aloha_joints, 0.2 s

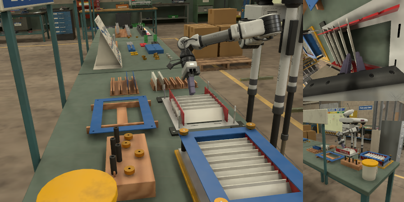R joints -82 108 99 110 107 91 -28, 653 351 75, 0 58 -82, 0 -82 -58, 15. Torso joints 688. Base. Camera 960 1506 488, -10 -93 -36, -99 12 -3
[-1.439, 1.890, 1.732, 1.924, 1.873, 1.596, -0.496, 0.14, 0.688, 0.000, 0.000, 0.000]

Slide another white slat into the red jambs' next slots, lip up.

[-1.386, 1.912, 1.673, 1.897, 1.753, 1.685, -0.580, 0.16, 0.688, 0.000, 0.000, 0.000]
